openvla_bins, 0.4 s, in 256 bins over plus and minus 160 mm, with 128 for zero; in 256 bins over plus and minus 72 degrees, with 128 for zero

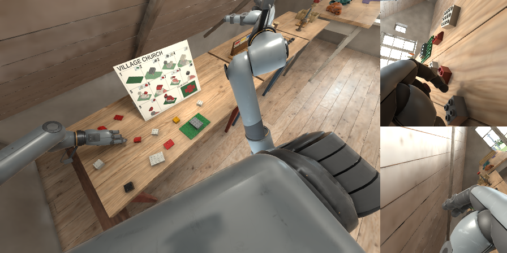R 166 -362 399, -52 -69 50, 84 -52 16, 96, tips 17 -13 122, 29 106 123, 6 107 125, -18 107 121. L -367 61 639, 12 1 99, -99 7 11, 44, tips 17 -4 124, 27 -86 125, 6 -44 75, -13 -40 67. Camera 602, 0 -54 -84

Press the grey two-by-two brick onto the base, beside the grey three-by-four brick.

128 128 128 128 128 128 255 128 128 128 128 128 128 128 128 128 128 128 128 128 130 132 128 128 128 98 128 126 128 128 133 128 128 128 128 128 128 128
